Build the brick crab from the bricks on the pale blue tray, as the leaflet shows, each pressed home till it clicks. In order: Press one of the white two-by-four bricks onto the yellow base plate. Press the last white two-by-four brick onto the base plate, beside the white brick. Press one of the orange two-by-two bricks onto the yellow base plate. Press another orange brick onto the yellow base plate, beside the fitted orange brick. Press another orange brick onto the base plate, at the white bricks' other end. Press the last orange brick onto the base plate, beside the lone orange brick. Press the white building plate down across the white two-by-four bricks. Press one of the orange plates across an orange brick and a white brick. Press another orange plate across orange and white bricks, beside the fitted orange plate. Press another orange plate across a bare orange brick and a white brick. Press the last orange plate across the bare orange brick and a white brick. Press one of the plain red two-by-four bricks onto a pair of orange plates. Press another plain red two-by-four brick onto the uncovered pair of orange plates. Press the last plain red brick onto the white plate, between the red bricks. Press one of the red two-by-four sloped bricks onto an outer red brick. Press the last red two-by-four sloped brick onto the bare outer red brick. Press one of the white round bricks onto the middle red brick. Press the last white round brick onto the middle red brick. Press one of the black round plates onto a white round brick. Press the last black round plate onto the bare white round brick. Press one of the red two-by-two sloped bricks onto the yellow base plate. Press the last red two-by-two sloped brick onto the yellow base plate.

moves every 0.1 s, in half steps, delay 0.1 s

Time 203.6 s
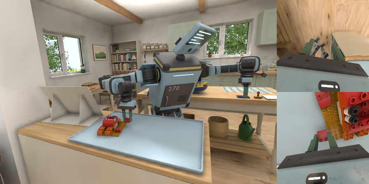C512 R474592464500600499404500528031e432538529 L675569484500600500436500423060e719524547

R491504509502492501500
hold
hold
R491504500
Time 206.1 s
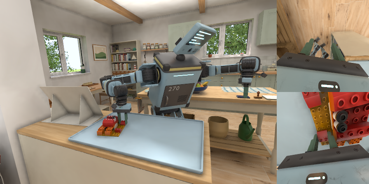C512 R467598467500600499402500520031e432539536 L676569484500600500436500423060e719524547

R500500500500500500504
hold
hold
R500498500
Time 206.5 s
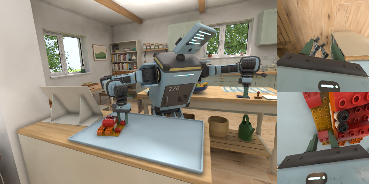C512 R467598467500600499402500520035e432539536 L676569484500600500436500423060e719524547

R502490501
R502476501
R500454500
R499436497e500504496
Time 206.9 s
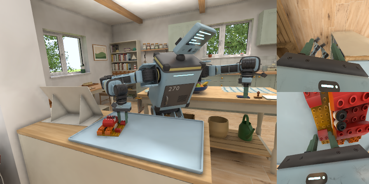C512 R467595467500600499402500520035e432539536 L676569484500600500436500423060e719524547

R501426498e500504491
R506424497e499502481
R526426494e496484466
R549430490502500501540e494466443
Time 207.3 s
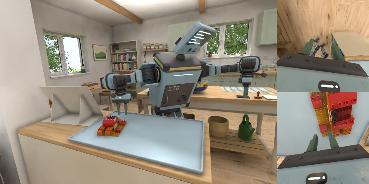C512 R468580466500600499402500520035e432539534 L675569484500600500436500423060e719524547

R580444482501500503540e500462416
R603464478502500501540
R614480473500500500527
R618498475
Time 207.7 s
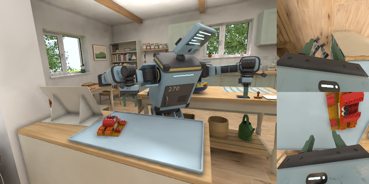C512 R484567463499600499402499520067e432532517 L676569484500600500436500423060e719525547

R621502474
R618502475e555466380
R604506476e559470398
R583510481e554480420
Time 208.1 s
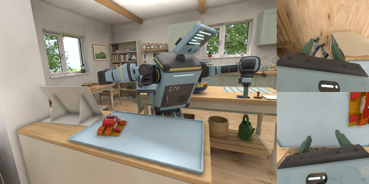C512 R510567457499600499402499520080e442524490 L676569484500600500436500423060e719524547

R554512488e538492450
R526508494e521496477
R508504498
hold
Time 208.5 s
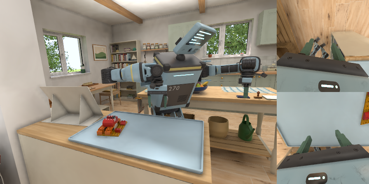C512 R523569454499600499402499520080e450521478 L676569484500600500436500423060e719524547

hold
hold
hold
hold
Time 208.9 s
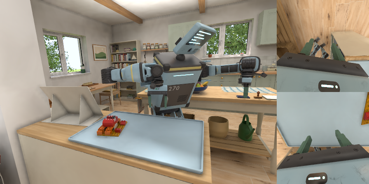C512 R523569454500600499402500520080e450521478 L676569484500600500436500423060e719524547

hold
hold
hold
hold
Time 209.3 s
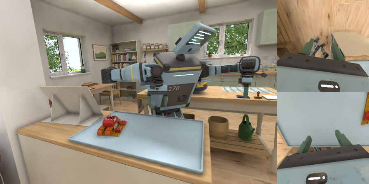C512 R523569454500600499402500520080e450521478 L676569484500600500436500423060e719524547

done
